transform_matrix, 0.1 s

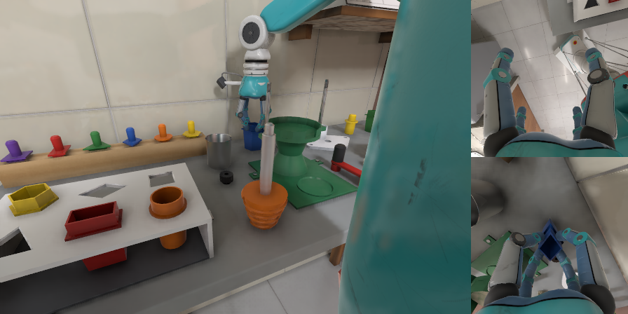R 403 -572 71, 1 0 -100, -43 -90 0, 29, tips 0 -20 124, 22 0 124, 0 23 124, -20 0 124. L 395 139 329, 0 0 -100, 0 -100 0, 126, tips 0 73 123, 73 0 123, 0 -73 123, -73 0 123. Base. Head -56 25. Camera 129 -76 242, 50 -75 -43, -83 -56 0
right matrix: 0.902 -0.432 0.006 0.403 -0.432 -0.902 -0.001 -0.572 0.006 -0.002 -1.000 0.071; gripper: 0.029; thumb: 0.000 -0.020 0.124; index: 0.022 0.000 0.124; middle: 0.000 0.023 0.124; ring: -0.020 0.000 0.124
left matrix: 1.000 0.000 -0.003 0.395 0.000 -1.000 -0.002 0.139 -0.003 0.002 -1.000 0.329; gripper: 0.126; thumb: 0.000 0.073 0.123; index: 0.073 0.000 0.123; middle: 0.000 -0.073 0.123; ring: -0.073 0.000 0.123
base: 0.000 0.000 0.000
head: -0.980 0.440

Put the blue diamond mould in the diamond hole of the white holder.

right matrix: 0.902 -0.432 0.006 0.403 -0.432 -0.902 -0.001 -0.572 0.005 -0.002 -1.000 0.071; gripper: 0.013; thumb: 0.000 -0.010 0.120; index: 0.010 0.000 0.119; middle: 0.000 0.011 0.119; ring: -0.011 0.000 0.119
